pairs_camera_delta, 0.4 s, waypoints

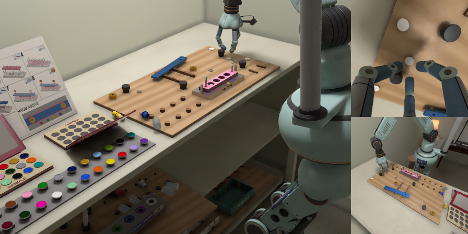R 224 -287 1930, 1 87 49, -67 37 -64, 26, tips 0 -21 146, 18 11 146, -18 11 146. Base. Camera 779, -1 -87 -50

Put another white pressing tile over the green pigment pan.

position x=-2 y=+33 z=+21 rotation rx=+0.5 ry=+0.0 rz=+0.1 grip=+1 thumb thumb_x=+0 thumb_y=-1 thumb_z=+0 index index_x=+0 index_y=+0 index_z=+0 middle middle_x=+0 middle_y=+0 middle_z=+0
